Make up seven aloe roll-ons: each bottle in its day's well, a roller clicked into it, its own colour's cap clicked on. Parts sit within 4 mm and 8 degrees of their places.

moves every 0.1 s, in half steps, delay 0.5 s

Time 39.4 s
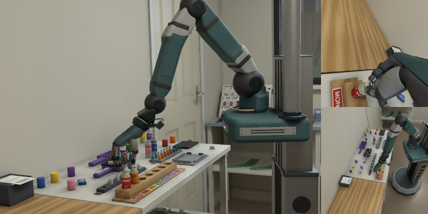C507 R466594606498600500404498472010t516534624i521560625m504558624e529462628

R503516501
R503504501
R500496500m501492497
R500490500t503525489i497483493
R500490500t503522491i497484494m501493497
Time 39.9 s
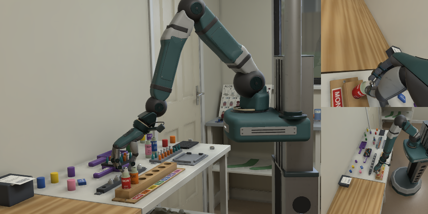C507 R466596606496600499404496472010t515534623i521559624m504558624e527464628

R502492499t502516495i497488496m500495498
R502496499t502510497i498492497m500497499
Rt502509498
Rt501508498i500493498m500498499
hold
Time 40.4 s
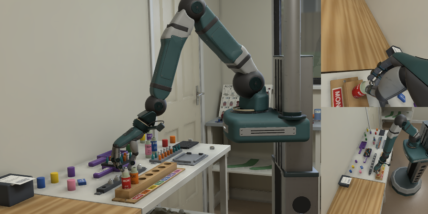C507 R466595606497600499404497472009t515535623i523560625m504559625e529463628

hold
Ri499494498
Rt501507498
R500504500t500503499i500497499m500499500
R500510500t500499500i501500500m500501500
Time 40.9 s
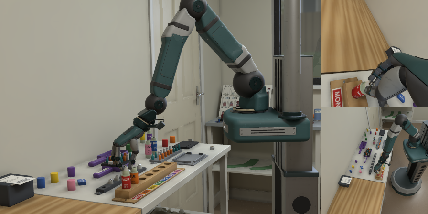C507 R466594606497600499404497472011t515533624i521560625m504559625e529462628

R500510500t500498500i500503500m500503500
Rt500496500i500505500m500505500
Rt500491500i499509500m500510500
hold
Rt500495500
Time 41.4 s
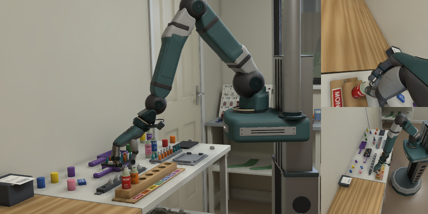C507 R466594606497600499404497472011t515533624i522561625m504559625e529462628

Rt500499500i500501500m501502501
hold
R501490502
R499476503
R494466511500502500500
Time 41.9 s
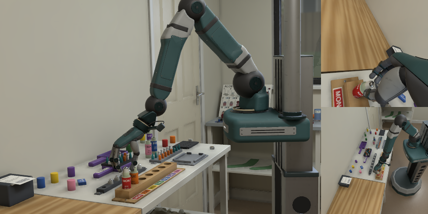C507 R466595606497600499404497472029t515525624i521569625m503568625e528463628

R486464525500506500500
R473480546499512498500
R461504568501518497500
R452526584500522496500
R448534590501522497500
R450542590501520497500
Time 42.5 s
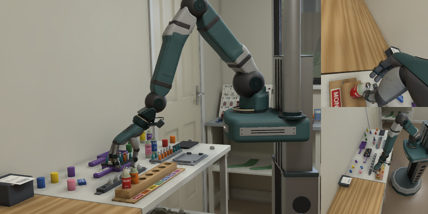C507 R466592606497600499404497472031t515524624i521570625m504570626e531461629

R454550584502518499500
R467560561500514500500
R482566535500508500500
R494560517
R499550507
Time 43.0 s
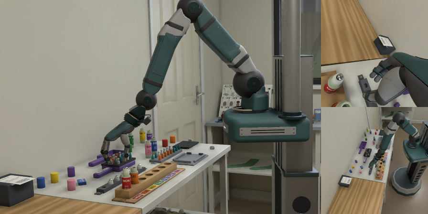C507 R456593623499600500401499487031t515524624i521570625m504570626e526463636

R499536503
R501526502
R501514502
hold
R500502500
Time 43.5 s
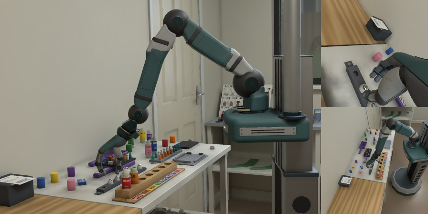C507 R449606636501600500400501498031t515524624i521570625m504570626e514475641

hold
R500500500t500502500i500497500m500497500
R500500500t500506500i500494500m500495500
R500502500t501509499i499494499m500497499
Rt500504500i500494500m500494500
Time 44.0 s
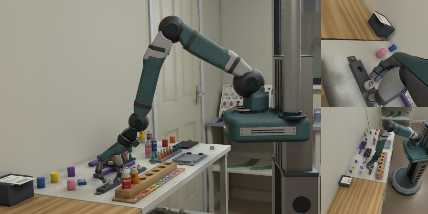C507 R449614636500600500400500498031t515524624i521570625m504570626e510479641

R500502500t500503500i500495500
Rm500495500
Rt500503501m500497500
Rt500503499i500496499m500498499
Rt501513496i499490497m500496498
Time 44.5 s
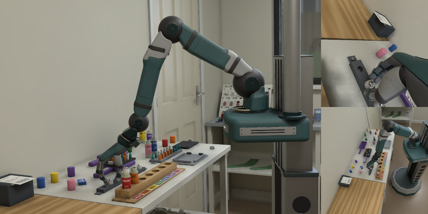C507 R449614636500600500400500498022t515529624i521565625m504566625e510479641

R500500500t502517494i499488496m500495498
R500490500t502517494i499487495m500495498
R500478500t502518494i499486495
R500456500t502519494i499485495m500494498
R502434499499500503500
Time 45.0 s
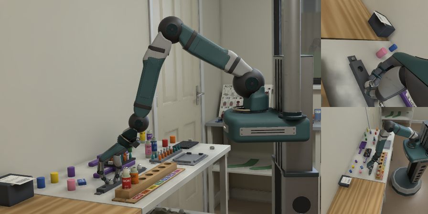C507 R449614636500600500400500498014t515532625i521561626m504560625e510480641

R512424493t503517494i499486495m500495498
R524422484499496503500t502514495i500488496m500496498
R544432469501492502500t502510497i500491497m500497499
R562446455501488502500m500498499
R571460447501486502500t502509497i499492497
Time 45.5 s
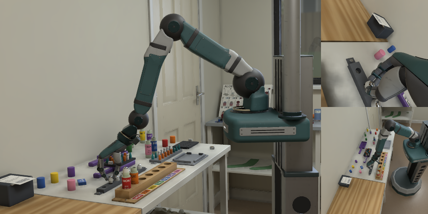C507 R449610636500600500400500498010t515534624i521560625m504559624e513476641

R572470444498486501500t501508498i499493498m501499500
R565482452500488500500
R552496459499488498500t502510497i499492497
R534506471t502509497m500498499
R518514482499496498500t501508498i500493498
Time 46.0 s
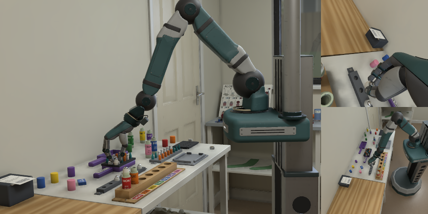C507 R457592631497600500400497493011t515533624i522560626m504558625e527462639

R508512493500498500500i500492498
R503506497t502513496i499489497m500497499
Ri499490496
Rt502512497i499490497
Rt501509497i499492497
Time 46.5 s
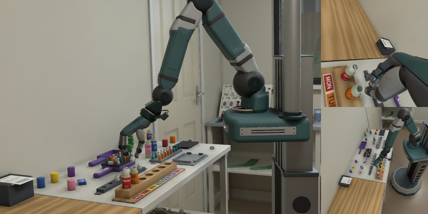C507 R471588620497600499402497482011t515533624i521560625m504559625e537456635

R497508499t501509498m500498500
R495518498t501507498i500493498m500499500
R495526498i500494498
R497526499t501506499i500495499
R500522500t501504499i499496499m500500499
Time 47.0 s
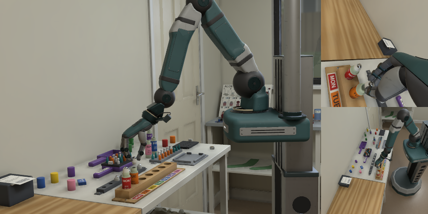C507 R473590619497600499402497482011t515533624i521560626m504558625e535457635

R500520500
R500522500t501503499m500501500
R500526500t502506499m500500501
R500520500t502511498i500493498m500497500
R501514502t502517495i500490496m500495498
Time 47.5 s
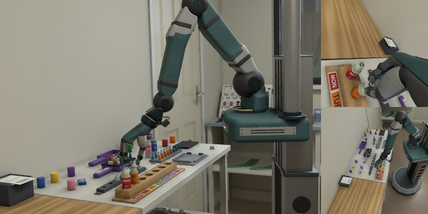C507 R472594619497600499402497481012t515532624i522560626m504558625e531460634

R501500502t501516495
R501488502t500512497i499493498
R500480500t500510497m501496499
R500476500i499493498
R500480500t500509498i499494498
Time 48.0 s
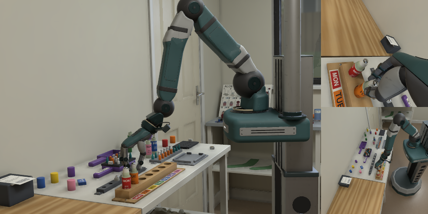C507 R472598618497600499402497481014t516530625i521560626m504560626e527463633

R500488500t500507498i499495498m500497498
Rt500506499i499496499
Rt500506499i500497499m500498499
Rt500509498i500495499m501497499
Rt500508498
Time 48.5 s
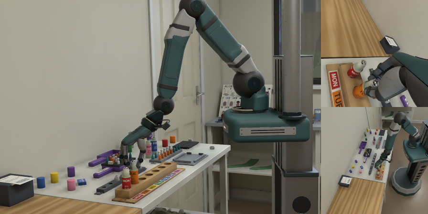C507 R472596619497600499402497482014t516531625i521560626m504560626e530461634

Rt500507498i500496499
R500512500t500503499i500498499m500499499
R500528500t500499500i500501500m499500500
R500530500t500497500i500503500m499503500
R500518500t500496500i500505500m500505500
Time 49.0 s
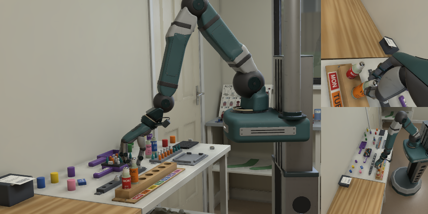C507 R472594619497600499402497481015t515530625i521560626m504560626e531460634

Rt500492500i500511500m500509500
Rt500495500i500508500
Rt500498500
Ri500500499
hold
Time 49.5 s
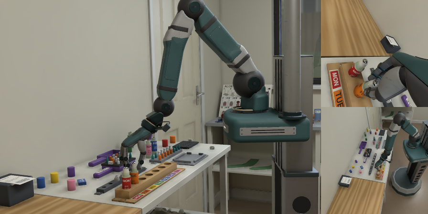C507 R472598618497600499402497481018t515528625i522561626m504562626e527463633

R500492500
R500482500501500497500
R500470500
R500464500
R502468499
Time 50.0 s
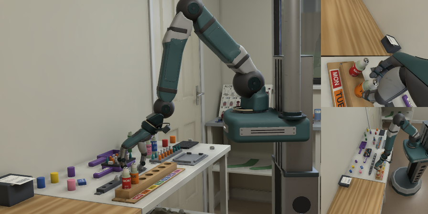C507 R472599619497600499402497481032t515523625i522570625m504570626e527463633

R506478500500498500500
R506490500
hold
R500500500
hold
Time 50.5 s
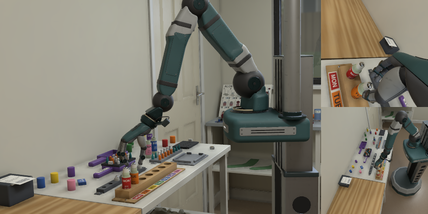C507 R472593619498600499402498481032t515523625i522570625m504570626e532459634

Rt500505499i500499500m500496499
Rt500507499i500496500m500494499
Rm500494500
Rt500504500i500496500m500495500
Rt500503500i500496500m500495500
Rt500503500i500496500m500495500
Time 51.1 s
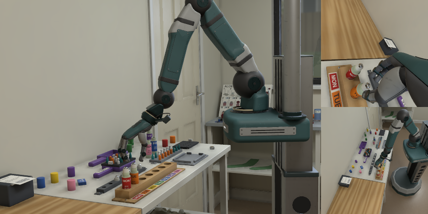C507 R473591618498600500402498481032t515523625i522570625m504570626e535457634

Rt500503500i500496500m500495500
Rt500504500i500496500m500495500
Ri500496500m500495500
Rt500504500i500496500m500495500
Rt500504500i500496500m500495500
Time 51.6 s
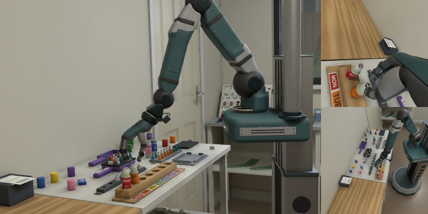C507 R473591618498600500402498481017t515531624i522564625m504561625e535457634

Rt500504500i500495500
Rt500504500i500495500
Rt500504500i500495500
Rt499504500
Rt500507498i499495498m501497499
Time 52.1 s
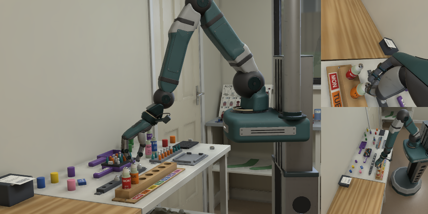C507 R473591618498600500402498481004t516536624i522558625m504554626e535457634

Rt503523490i498484493m501492496
Rt505536479i497475486m501487492
Rt504528486i497481491m501491495
Rt503517491i497488494m500495497
R500504500t501508496i499492497m499498499
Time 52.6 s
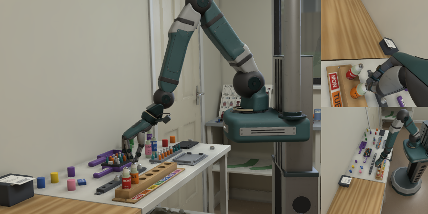C507 R473591618498600500402498481000t515541625i522552626m504551625e535457634

R500508500t500500499i499497499m498501501
R500514500t499496500i499500500m499502501
R500520500i499500500m499502501
R500522500t501506498i499495498m500497500
R503528501t501503500i499497499m500499501
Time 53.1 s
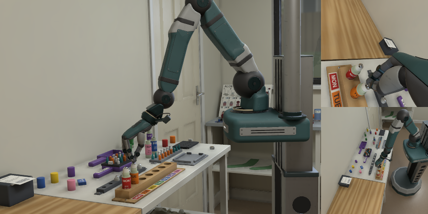C507 R473591618498600500402498481000t515546622i523550625m505548624e535457634

R503530501
hold
R503520501
R503508501
R502496499t501504499i498496498m501499499
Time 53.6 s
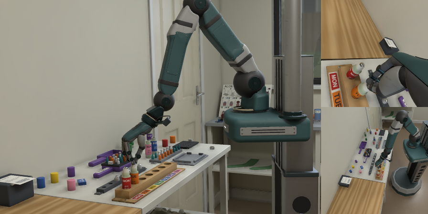C507 R472593618497600500402497481000t514543622i522551625m504548624e532459634

R502488499m501499499
R500486500m501500499
Rt501505499i499495498
Rt502506498i499494498
Rt502507498i499493498
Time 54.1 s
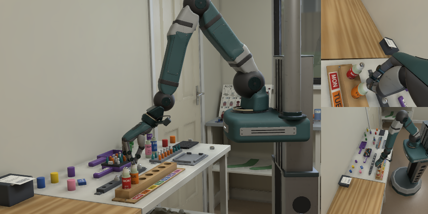C507 R472592618498600500402498481000t514544623i522551626m504548625e533459634

Rt502507498i500492497m500498499
Rt501503499i500496498m500501500
Rt501492501i500506500m499510501
Rt501482501i501516500m500520502
Rt501480501i500517500m500515500
Rm500511500
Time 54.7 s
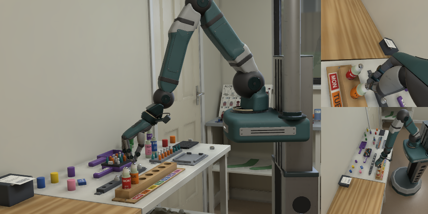C507 R472591618498600500402498481000t514544623i521552626m505549625e535457634

Rm500505499
hold
hold
hold
hold
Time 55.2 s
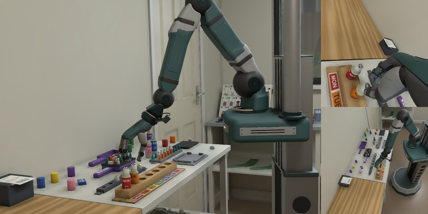C507 R473590618498600500402498481024t515527624i522567626m504566626e535457634

hold
R501510502
R501518502499500503500
R499520503
R499516503
R501510502
hold
R500500500
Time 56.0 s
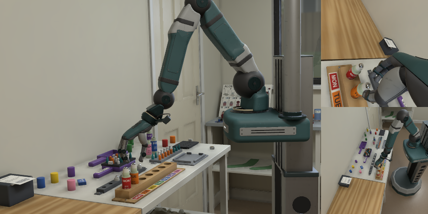C507 R473591618498600500402498481031t516524624i521570626m504570625e534458634

hold
R500500500499500498500t500506500i500495500m500494500
R498502501t500510500m500490500
Rt500507500i500494500m500495500
R500502500i500494500m500495500
Rt499502500i500495500
Rt500505499i499496499m500498500
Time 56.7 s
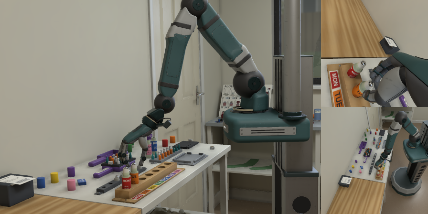C507 R473595619497600500402497481031t516524624i521570626m504570625e531460634

Rt501515495i499491496m500496498
Rt502518493i499488495m500494497
Rt502517494
Rt502517494i499487496m500493498
Rt502518493i499486495
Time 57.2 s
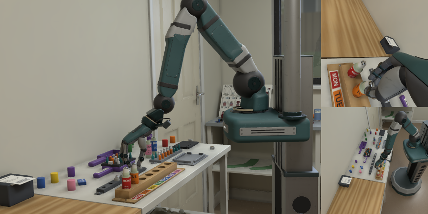C507 R472595619498600500402498481015t515532624i521562626m504561625e531460634

R500496500t503519493m501493497
R500494500t503520493i500486495
R500492500
R500494500
R500496500t502518494i499487496
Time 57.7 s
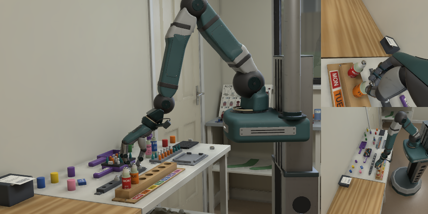C507 R472595619498600500402498481010t515535623i521561625m504560625e530460634

Rt502516494i499488496m500494497
Rt502515495i499489496
Rt502513496i499491497m500495498
Rt501510497i499493498m500497499
R501506502t500504499i500498499m500499500
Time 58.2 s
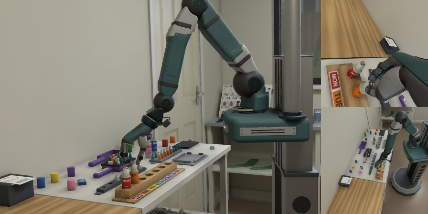C507 R472594619497600500402497481010t515535624i522560625m504559625e532459634

R501510502t500499500i500501500m500501500
R500508500t500497500i500503500m500503500
Rt500495500i500505500m500505500
Rt500491500i500509500m500511500
Ri499506500m500508500
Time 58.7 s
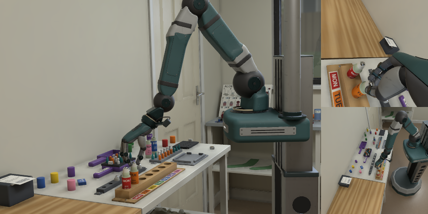C507 R472594618498600499402498481010t515534624i522560625m504559625e532459634

Rt500496500
hold
R501498502t500496500i500503500m500503500
R501486502
R500470506500502500500
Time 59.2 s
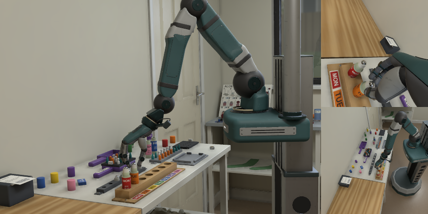C507 R472595619498600500402498481019t515530624i522565625m504563625e530460634

R504458526500508500500
R508458551500514500500
R511472580500520500500
R514490602500526500500
R516502614500530500500
